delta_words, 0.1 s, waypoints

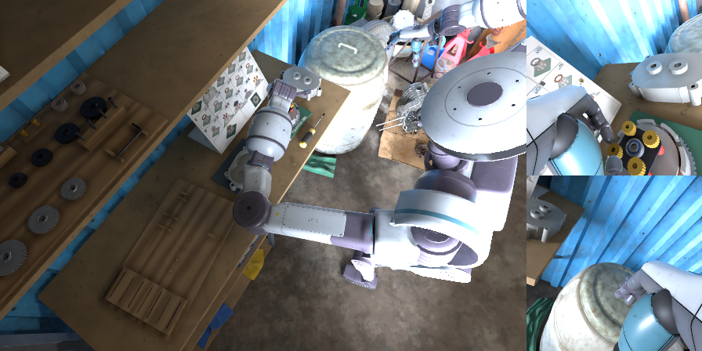R 560 1033 1072, 1 100 0, -68 0 73, 119, tips 21 -14 152, 30 130 154, 6 130 155. L 6 1089 856, 1 100 0, 33 0 -95, 10, tips 24 -37 133, 26 -80 136, 9 -55 93. Base. Camera 1185, -5 90 43, 100 5 0

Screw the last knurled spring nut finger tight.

R right 0t500500500 L down 6 ccw 5t500500500i500500500m500500500 B500499500
